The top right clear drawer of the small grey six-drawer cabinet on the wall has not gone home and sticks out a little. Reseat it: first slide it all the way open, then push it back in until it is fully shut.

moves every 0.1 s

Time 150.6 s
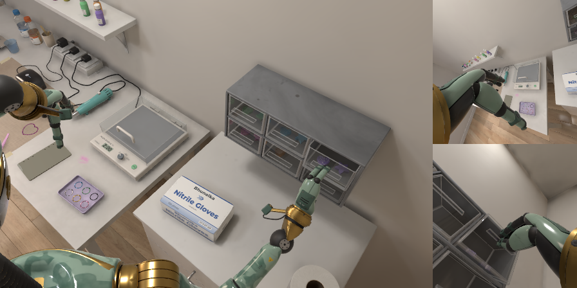C550 R566668370563513577509401510000t513535604i518545605m504545605e499704298 L420626367500600500510500401081t513510603i518411604m503411605e378605316

R509500510
R506500508
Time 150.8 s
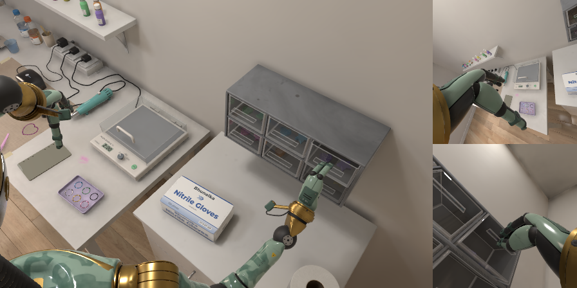C550 R568668372563514577509401510000t513535604i518545605m504545605e501703301 L420626367500600500510500401081t513510603i518411604m503411605e378605316

R505500506
R504500505
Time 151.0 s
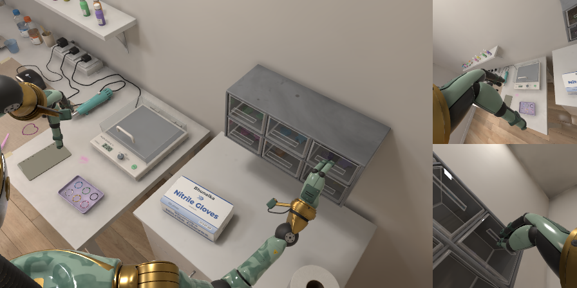C550 R569668373563514577509401510000t513535604i518545605m504545605e501702303 L420626367500600500510500401081t513510603i518411604m503411605e378605316

R502500503
R501500501
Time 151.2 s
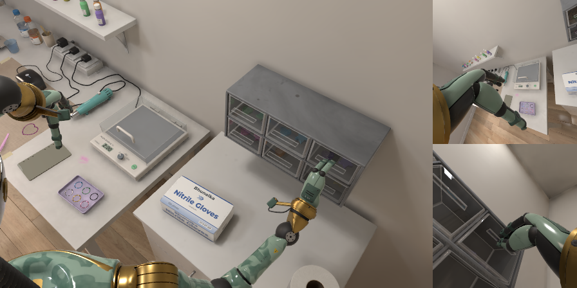C550 R570668374563514577509401510000t513535604i518544605m504545605e502702304 L419626367500600500510500401081t513510603i518411604m503411605e378605316

hold
hold
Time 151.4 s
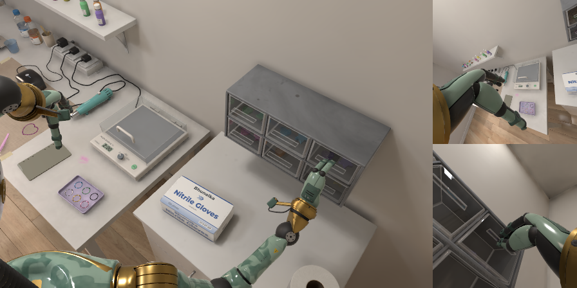C550 R570668374563514577509401510000t513535604i518544605m504545605e502701304 L419626367500600500510500401081t513510603i518411604m503411605e379605316

Rt502516493i499490496m500495498
R500500501t500499500i500499500m500499500
Rt500499500i500502500m500501500
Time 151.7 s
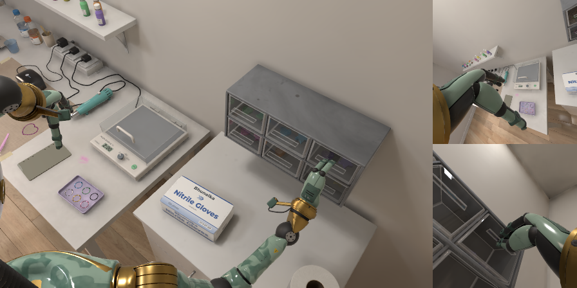C550 R570668374563514577509401510000t513534604i518545605m503545605e502701305 L420626367500600500510500401081t513510603i518411604m503411605e379605316

R500500500t500498500i500503500m500503500
Rt500497500i500504500m500504500
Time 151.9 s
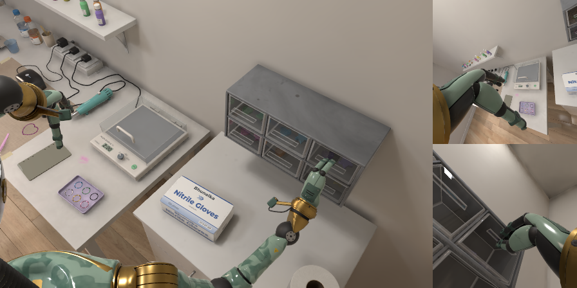C550 R570668374563514577509401511001t513533605i518547605m504547605e502701304 L420626367500600500510500401081t513510603i518411604m503411605e379605316

R497500497t500492500i500508500m500508500
R494500493t500484500i500517500m500518500
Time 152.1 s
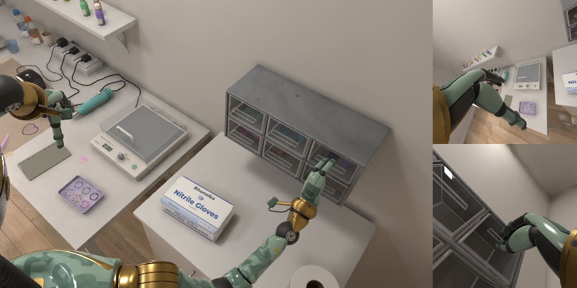C550 R570669374563514577509401511006t513530605i518549605m504549605e501702304 L420626368500600500510500401081t513510603i518411604m503411605e379605316

R489498487t500478500i499524500m500519500
R482498478500500499500i499517500m500515500
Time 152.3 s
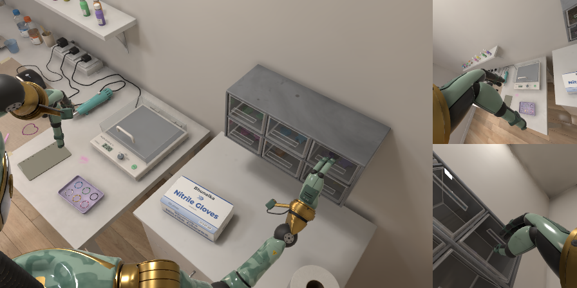C550 R569669373563514577509401511022t513523605i518557605m503558605e501703301 L420626368500600500510500401081t513510603i518411604m503411605e378605316

R476498471m500509500
R472498467i500502500
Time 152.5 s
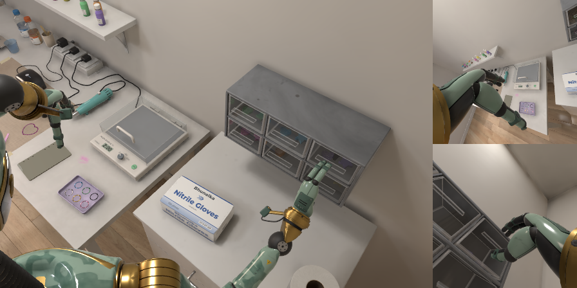C550 R563669366563514576509401511047t512510605i517570605m503568605e498705293 L420626367500600500510500401081t513510603i518411604m503411605e378605315

R472499467
R478500473
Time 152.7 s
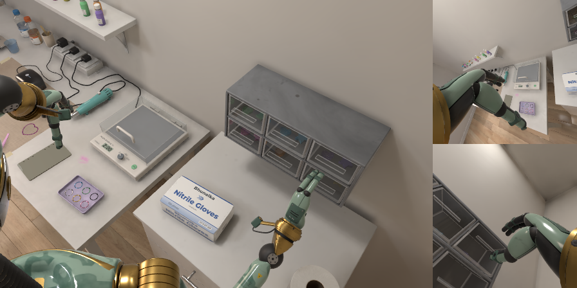C550 R558668360563514576509401511049t512509605i518571605m503570605e494706285 L420626367500600500510500401081t513510603i518411604m503411605e378605315

R484500481
R491500490
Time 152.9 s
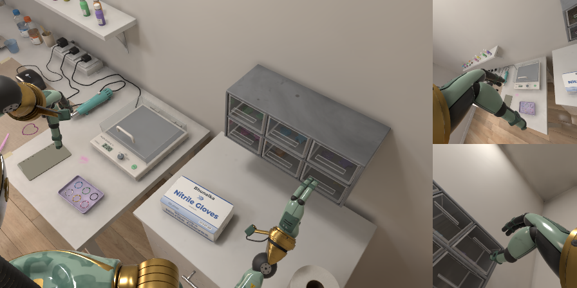C550 R554669355563514576509401511049t512508605i518571605m503570605e490706281 L420626367500600500510500401081t513510603i518411604m503411605e378605316

hold
R499499499
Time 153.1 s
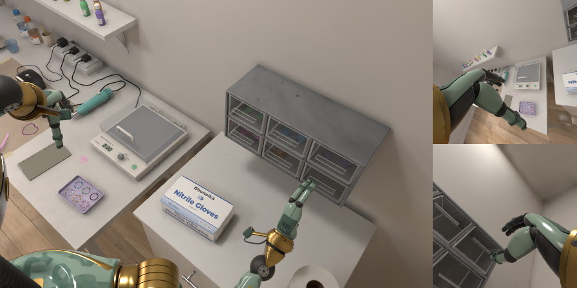C550 R553669353563514577509401511049t512508605i518571605m503570605e490706281 L420626367500600500510500401081t513510603i518411604m503411605e379605316

hold
hold
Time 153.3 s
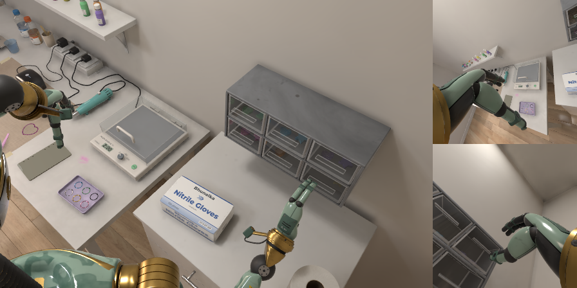C550 R553669353563514577508401511049t512508605i518571605m503570605e490706280 L420626367500600500510500401081t513510603i518411604m503411605e378605316

hold
hold
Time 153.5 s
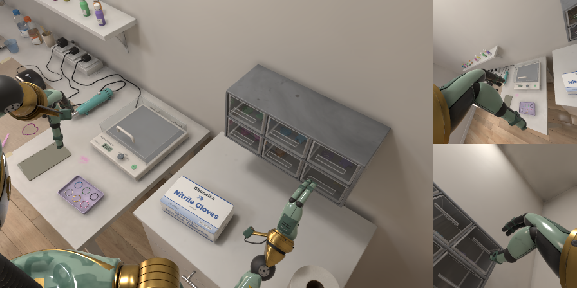C550 R553668353563514577508401511049t512508605i518571605m503570605e490706280 L420626367500600500510500401081t513510603i518411604m503411605e378605316

hold
hold
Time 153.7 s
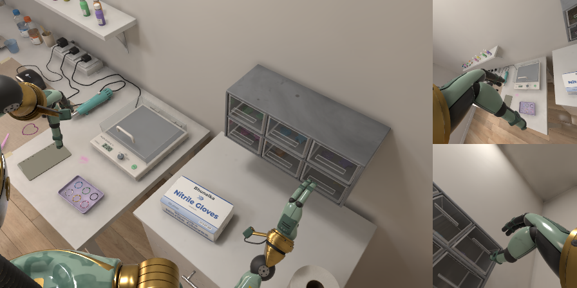C550 R553668353563514577508401511049t512508605i518571605m503570605e490706280 L420626367500600500510500401081t513510603i518411604m503411605e378605316

hold
hold
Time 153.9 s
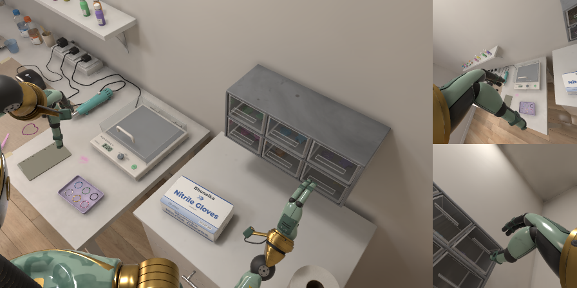C550 R553669353563514577508401511049t512508605i518571605m503570605e490706280 L420626367500600500510500401081t513510603i518411604m503411605e378605316

hold
hold
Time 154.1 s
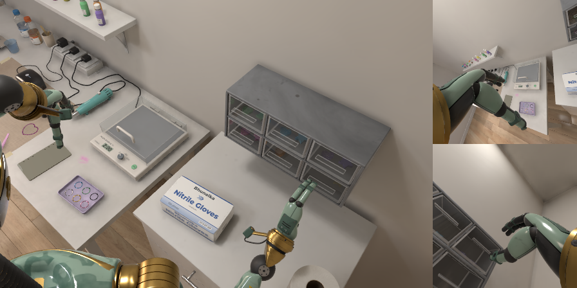C550 R553668353563514577508401511049t512508605i518571605m503570605e490706280 L420626367500600500510500401081t513510603i518411604m503411605e378605316

hold
hold
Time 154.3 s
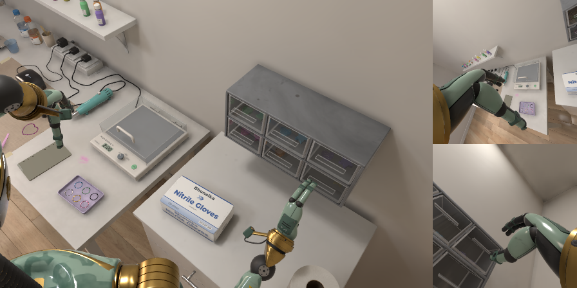C550 R553668353563514577508401511049t512508605i518571605m503570605e490706280 L420626367500600500510500401081t513510603i518411604m503411605e378605316

done
